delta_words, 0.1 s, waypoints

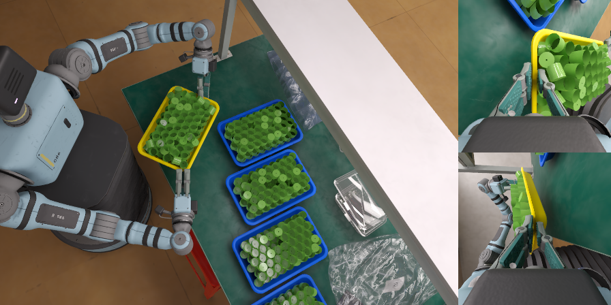R -26 1119 338, -3 20 98, 1 98 -20, 5. L 27 1114 645, 2 82 -57, -33 -53 -78, 11. Camera 1219, 11 93 35, 99 -11 0

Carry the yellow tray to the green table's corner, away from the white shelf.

R down 7 away 17 tipaway 0 close 5 L left 2 down 7 away 16 tipaway 0 close 11
